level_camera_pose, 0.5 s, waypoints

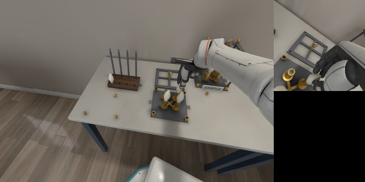R 251 498 481, -2 100 -8, 21 8 97, 15, tips 21 50 176, 33 85 177, 8 86 178, -14 61 79, -31 60 73. Base. Head 27 49. Camera 1487, 0 76 65, 100 0 0
R563625370498600492521508597015t500500500i500500500m500500500r500500500l500500500 B500500500 E500500

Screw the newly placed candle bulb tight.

R562625370494600494573509568000t502519493i498492497m500488495r499501499l501500500
